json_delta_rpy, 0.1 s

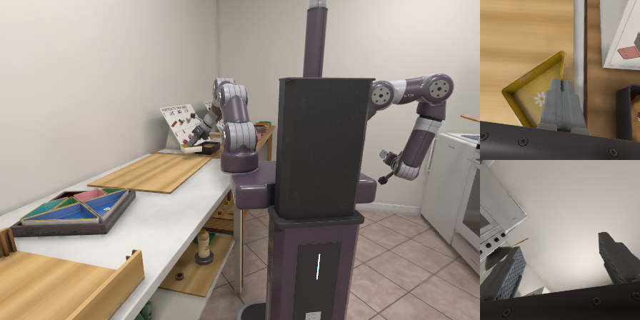R 194 -496 88, 88 -47 -9, 46 77 44, 94. L 610 390 84, 22 63 -74, 90 -42 -9, 2. Base. Camera -769 286 382, 95 -12 -27, -12 -99 0

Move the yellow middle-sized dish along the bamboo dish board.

{"left": {"position": {"x": -16.1, "y": 9.2, "z": 8.2}, "rotation": {"roll": -0.5, "pitch": 0.2, "yaw": -2.9}, "grip": 0.00}}
